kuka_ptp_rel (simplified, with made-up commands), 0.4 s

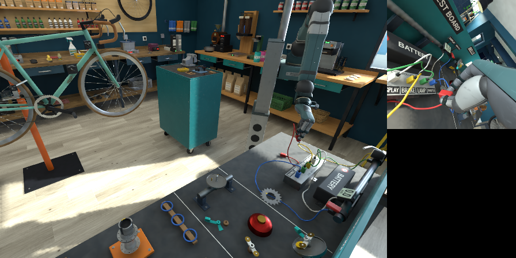R joints 90 51 107 -32 -18, 63 -620 162, -19 -31 -93, 25 -93 26, 2, tips 18 35 124, 15 60 125, 7 45 63. Torso joints 857. Base. Camera -132 -1462 597, -28 82 -49, 94 34 2

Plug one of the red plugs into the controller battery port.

PTP_REL {A1 -4.77, A2 -2.62, A3 4.14, A4 1.27, A5 -12.05}
GRIP(0.0)
